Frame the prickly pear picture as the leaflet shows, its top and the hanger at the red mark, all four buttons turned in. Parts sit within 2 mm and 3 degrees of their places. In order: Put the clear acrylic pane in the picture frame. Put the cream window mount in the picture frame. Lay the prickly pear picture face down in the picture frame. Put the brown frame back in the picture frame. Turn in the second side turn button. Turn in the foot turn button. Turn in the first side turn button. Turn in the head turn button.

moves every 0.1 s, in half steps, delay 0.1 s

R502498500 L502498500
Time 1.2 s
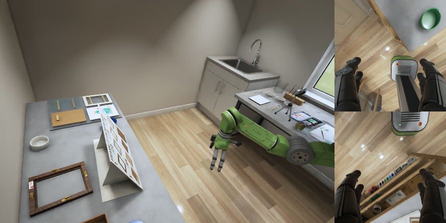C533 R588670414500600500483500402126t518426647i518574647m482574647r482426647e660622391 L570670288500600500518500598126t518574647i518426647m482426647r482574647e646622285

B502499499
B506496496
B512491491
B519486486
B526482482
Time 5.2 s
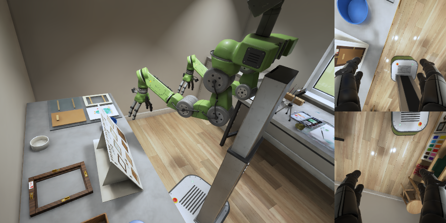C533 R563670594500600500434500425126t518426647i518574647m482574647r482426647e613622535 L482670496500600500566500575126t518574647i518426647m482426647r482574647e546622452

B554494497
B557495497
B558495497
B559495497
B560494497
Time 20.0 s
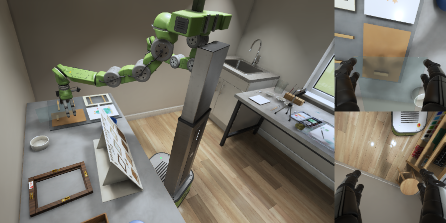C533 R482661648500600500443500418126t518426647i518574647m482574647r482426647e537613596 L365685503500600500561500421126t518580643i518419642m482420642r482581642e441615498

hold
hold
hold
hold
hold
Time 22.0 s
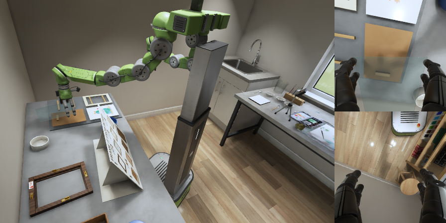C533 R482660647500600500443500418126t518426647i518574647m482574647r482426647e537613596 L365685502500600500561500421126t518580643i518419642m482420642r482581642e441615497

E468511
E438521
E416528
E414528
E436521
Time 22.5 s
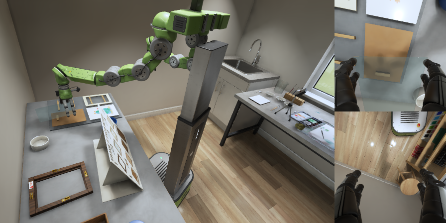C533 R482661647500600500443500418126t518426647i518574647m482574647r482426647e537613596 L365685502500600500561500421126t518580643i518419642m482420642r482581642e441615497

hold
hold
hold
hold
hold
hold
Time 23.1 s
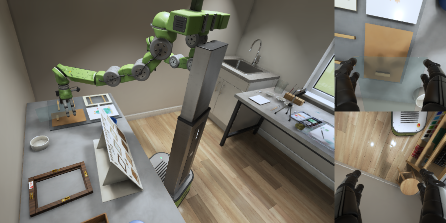C533 R482661647500600500443500418126t518426647i518574647m482574647r482426647e537613596 L364685503500600500561499421126t518580643i518419642m482420642r482581642e441615497

L510494476
L518492451
L527492424500502500500m500538509r500457509
L532490406
L538488393500502500500
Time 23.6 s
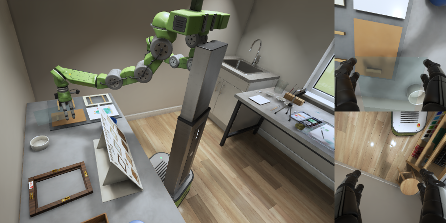C533 R482661648500600500443500418126t518426647i518574647m482574647r482426647e537613596 L368684491500600500560500420126t518580643i518419642m482420642r482581642e445617493

L539488386500502500500
L538488384498502501500
L538488384498502501500
L544490388500502500500
L549490388500504500500
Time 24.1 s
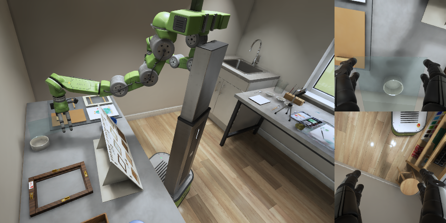C533 R482661647500600500443500418126t518426647i518574647m482574647r482426647e537613596 L377682461499600501559501419126t518580643i518419642m482420642r482581642e452621481

L554494391
L558492391498502501500
L564496395497502499500
L564496395
L565496397497502499500
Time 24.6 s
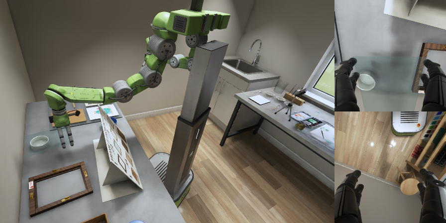C533 R482660647500600500443500418126t518426647i518574647m482574647r482426647e537613596 L391681433500600501557501418126t518580643i518419642m482420642r482581642e459623470

L565496397498502501500
Re498498501 L565498397500502500500e517502454
L568500398501502497500
L572504403501504493500
L574510408504506490500
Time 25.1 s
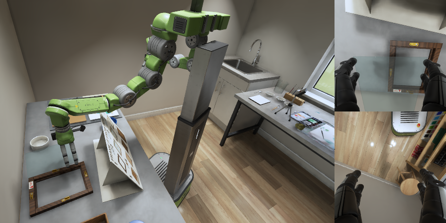C533 R482661647500600500443500418126t518426647i518574647m482574647r482426647e537613596 L408681406501600502555501416126t518580643i518419642m482420642r482581642e464623458

L566526425506506489500
L552540443504504490500
L531548470
L513546490
L504540500498500501500
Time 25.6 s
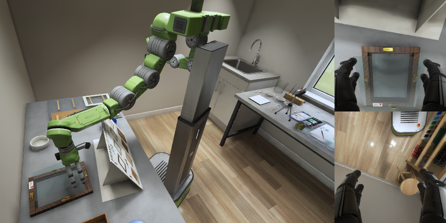C533 R482660647500600500443500418126t518426647i518574647m482574647r482426647e537613596 L421691390509599507552501414126t518580643i518419642m482420642r482581642e464618446

L501530502
L501516502
hold
hold
Lt500472507m500537508
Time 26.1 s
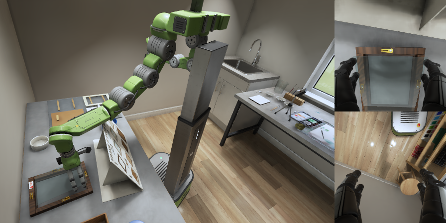C533 R482660647500600500443500418126t518426647i518574647m482574647r482426647e537613596 L421696391509599506552500414126t518580643i518419642m482420642r482581642e464618445

hold
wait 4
L504498498
hold
L504496500
L504496500
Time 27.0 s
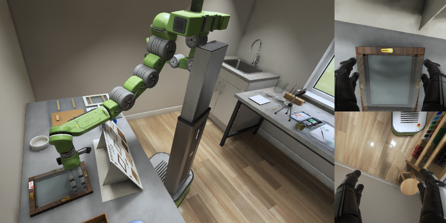C533 R482660647500600500443500418126t518426647i518574647m482574647r482426647e537613596 L421696390509599506552500414126t518580643i518419642m482420642r482580642e464618445

hold
L503500501
L503506501500500500500
L502512499
L499516498
L499518498499500498500
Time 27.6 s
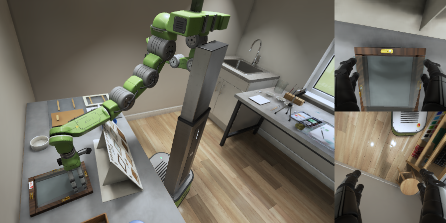C533 R482661647500600500443500418126t518426647i518574647m482574647r482426647e537613596 L421698390510599506552500414126t518580643i518419642m482419642r482580642e463618444

L499516498
L497508497
L497504497
L497502499
L500500500
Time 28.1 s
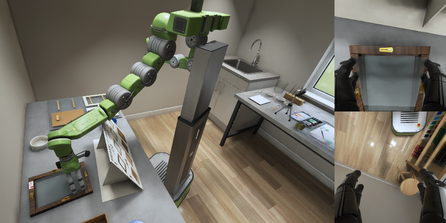C533 R482661647500600500443500418126t518426647i518574647m482574647r482426647e537613596 L420702390511599506552500414126t518580643i518419642m482419642r482580642e461615442

hold
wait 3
Lt500486505i500521507m500518506r500479507
Lt499500500i500500501m500500501r500500501
Lt500501499i500499499m500499499r500501499
Lt500501499i500499499m500499499r500501499
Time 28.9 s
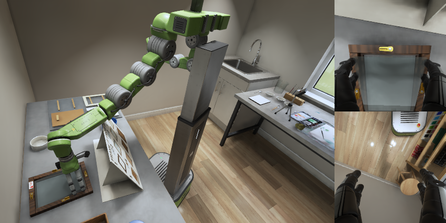C533 R482661647500600500443500418126t518426647i518574647m482574647r482426647e537613596 L420702389511599506552500414126t518580642i518418641m482418642r482581642e460614441

Lt500502499i500499499m500499499r500501499
Lt500502498i500499498m500498498r500502498
Lt500504497i500497497m500497497r500504497
Lt500505497i500497498m500497498r500503498
Lt500503499i500498500m500498500
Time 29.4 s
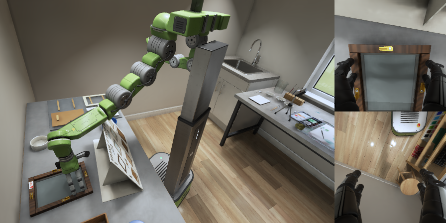C533 R482661647500600500443500418126t518426647i518574647m482574647r482426647e537613596 L420702389511599506552500414126t518584640i518415639m482415639r482584640e460614441

Lr500501500
hold
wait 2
L503472501t500501499i500499499m500498499r500502499
L502444504
L493422525
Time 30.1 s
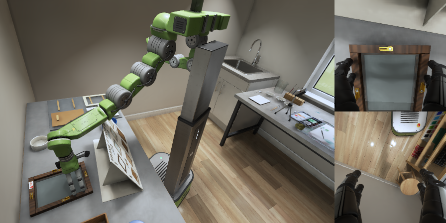C533 R482660647500600500443500418126t518426647i518574647m482574647r482426647e537613596 L420700389511599506552500414126t518587638i518413639m482413639r482587639e461615442

L484416555501500502500i500499499m500500499
L474422583499500503500m500500499
L467432603499500503500
L461438614500502504500e506516567
L459440615500502504500e503510559
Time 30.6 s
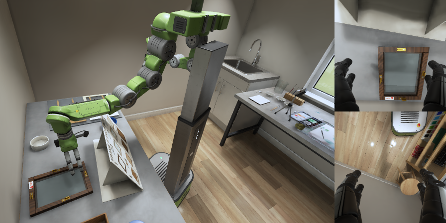C533 R482661647500600500443500418126t518426647i518574647m482574647r482426647e537613596 L414681405508600504552499414126t518588638i518412637m482412638r482588638e465621456

L460442612500500504500
L460442612502500504500
L461442614502500504500
L460442617500500504500
L463446618
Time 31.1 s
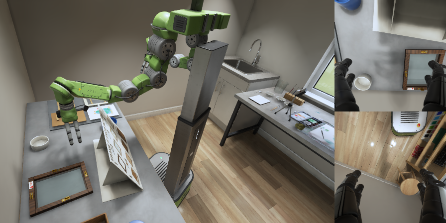C533 R482660647500600500443500418126t518426647i518574647m482574647r482426647e537612596 L403666434503600501551500414126t518588638i518412637m482412637r482588638e466620471

L466452621501502502500
L476470625501502502500
L488490631501502502500
L498512631501500502500
L507526630
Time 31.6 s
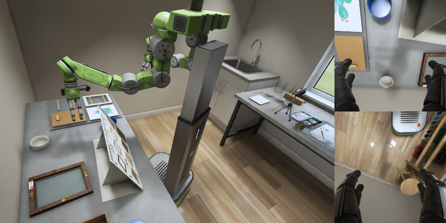C533 R482661647500600500443500418126t518426647i518574647m482574647r482426647e537612596 L395657465501600500550499414126t518588638i518412637m482412637r482588638e467616484

L511534630
L511534630
L511536630
L513536629
L513536629
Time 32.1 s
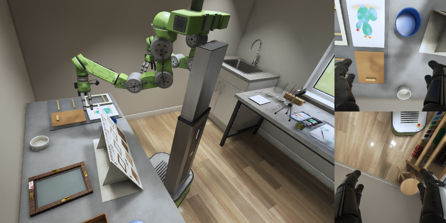C533 R482661648500600500443500418126t518426647i518574647m482574647r482426647e537612596 L397665499500600499551499414126t518588638i518412637m482412637r482588638e472620495

L512534627502502499500
L512534627
L512534627
L510534628
L510534628
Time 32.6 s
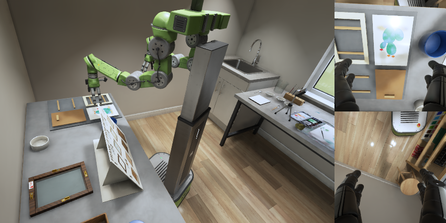C533 R482661648500600500443500418126t518426647i518574647m482574647r482426647e537612596 L400675532501600499550499413126t518588638i518412637m482412637r482588638e471621505

L512536627
L511534625
L510530613
L509524598503502503500
L508520577
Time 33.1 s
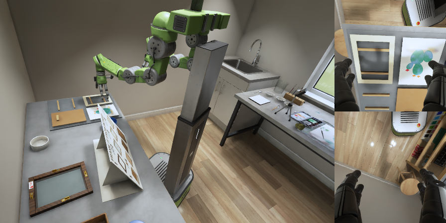C533 R482661648500600500443500418126t518426647i518574647m482574647r482426647e537612596 L403684564501600499550499413126t518588637i518412637m482412637r482588638e465619520

L505514559
L505510543
L503508533
L503504516
L502500504
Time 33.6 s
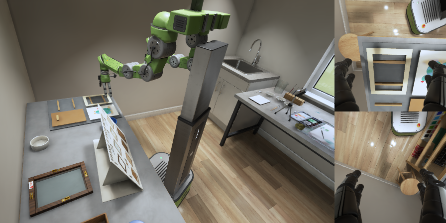C533 R482661648500600500443500418126t518426647i518574647m482574647r482426647e538612596 L404688580500600500549500413126t518588637i518412637m482412637r482588638e462616529

hold
hold
hold
hold
hold
L498498496
